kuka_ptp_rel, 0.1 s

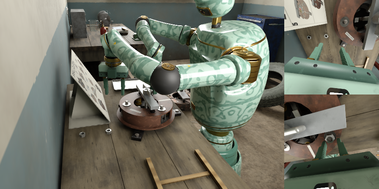R joints 115 27 -108 131 -115 87 -113, 351 -81 112, 1 0 -100, 18 -98 0, 34. L joints 101 23 -77 86 135 -129 8, 547 104 198, 0 0 -100, -98 18 0, 56. Torso joints 245. Base. Camera 530 916 582, -11 -89 -44, -99 11 2

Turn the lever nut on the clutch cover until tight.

R: PTP_REL {A1 0.00, A2 -0.49, A3 -0.11, A4 -2.71, A5 0.81, A6 -0.13, A7 -2.31}
